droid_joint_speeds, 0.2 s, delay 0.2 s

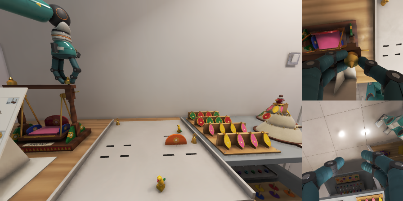R joints 4 146 -4 104 -35 71 56, 362 -407 328, 1 1 -100, -65 76 0, 29, tips 0 -24 145, 12 23 146, -12 23 147. L joints 87 132 -81 98 -69 91 -65, 226 625 286, 0 0 -100, 64 -77 0, 16, tips 0 17 144, 12 -16 146, -12 -16 146. Torso joints 478. Base. Head 46 11. Camera 173 67 286, 68 70 -20, 72 -70 0

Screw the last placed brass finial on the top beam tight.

[0.00, 0.00, 0.00, 0.00, 0.00, 0.00, 0.00, 0.76, 0.000, 0.000, 0.000, 0.000, 0.000, 0.000, 0.000, 0.000, 0.000, 0.04, 0.02, -0.01, 0.02, -0.02, 0.02, -2.19, 0.99, 0.000, 0.000, 0.000, 0.000, 0.000, 0.000, 0.000, 0.000, 0.000, 0.000, 0.000, 0.000, 0.00, 0.00, 0.00]
